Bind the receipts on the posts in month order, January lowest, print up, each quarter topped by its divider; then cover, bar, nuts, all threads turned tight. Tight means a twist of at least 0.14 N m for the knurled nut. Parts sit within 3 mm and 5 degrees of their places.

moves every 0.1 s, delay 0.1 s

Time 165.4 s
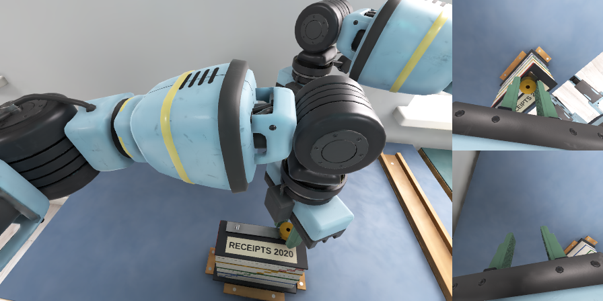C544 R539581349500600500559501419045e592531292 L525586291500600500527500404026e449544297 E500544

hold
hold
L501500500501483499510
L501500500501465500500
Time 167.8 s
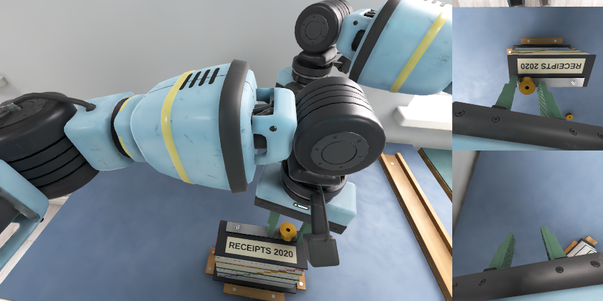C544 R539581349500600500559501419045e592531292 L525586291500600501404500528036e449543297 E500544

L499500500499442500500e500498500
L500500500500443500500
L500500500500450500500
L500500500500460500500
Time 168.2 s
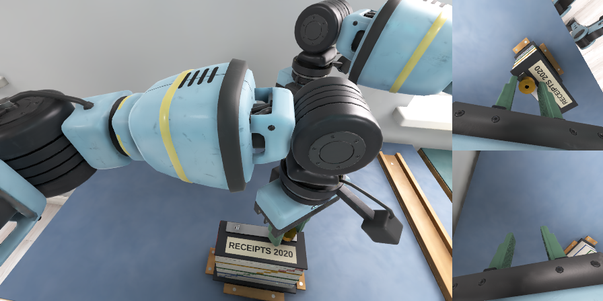C544 R539581349500600500559501419045e592531292 L525586291500600500418500443036e449542297 E500544

L500499500500477500500
hold
hold
L500500500500500500500
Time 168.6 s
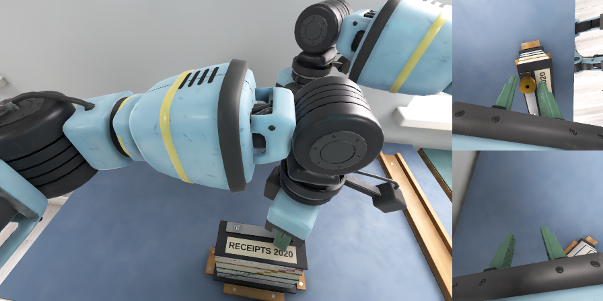C544 R539581349500600500559500419045e592531292 L525586291500600500445500416036e449543297 E500544

hold
L500501500500503500484
L500501500500517500500
L500500500500533500500e500497500
L499500500500546500500
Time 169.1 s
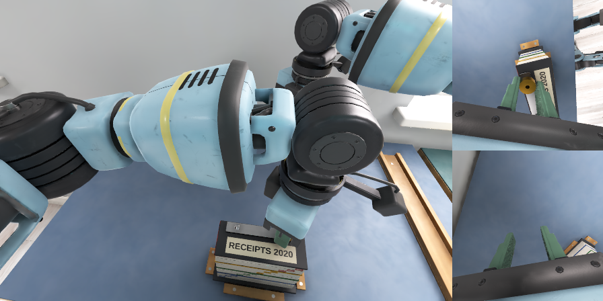C544 R539581349500600500559501419045e592531292 L525586291500600500437501423026e449543297 E500544

L499500499500553500500
L499500499500557500493
L499500499500558500504e500499500
L499500500500558500500
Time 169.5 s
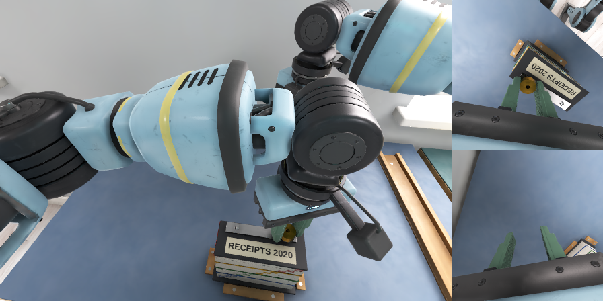C544 R539581349500600500559501419045e592531292 L525586291501600500401501489026e449543297 E500544

L498500500500558500500
L498500500500559500500
L498500500500558500500
L498500500500558500500e500498500
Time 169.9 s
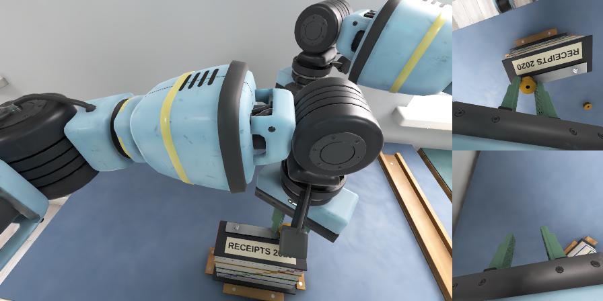C544 R539581349500600500559501419045e592531292 L526586291501600500429500571026e449544297 E500544

L497500500501558501500
L497500501501558501500
L497500501500558501500
L497500501500558501500
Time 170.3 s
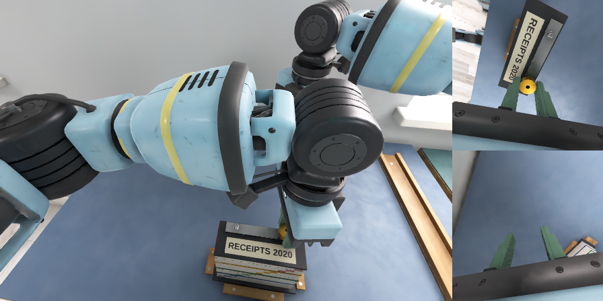C544 R539581349500600500559501419045e592531292 L526587291501600500510500599026e449544297 E500544

L497500501501557500500e498498501
L497500501501558500500
L497500501501559501500
L498500502501558501500
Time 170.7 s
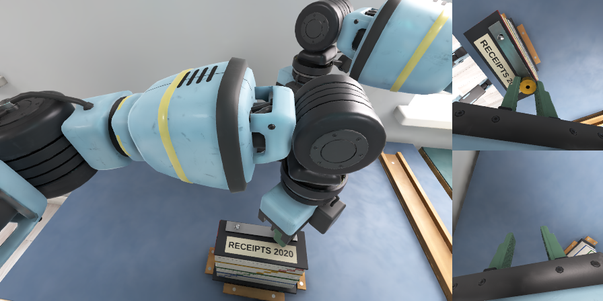C544 R539580349500600500559500419045e592531292 L526585290501600500584499555026e449543297 E500544

L498500502501558500500e498497500
L498500502501558500500
L498500502501557500500
L499500501501559500500
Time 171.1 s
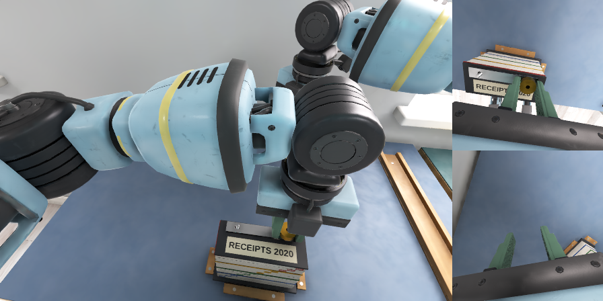C544 R539580349500600501559501419045e592531292 L525586290501600500595499470026e449543297 E500544

L499500501501557500500
L499500501500550500500e500497500
L499500501500540500500
L499500501501523500500
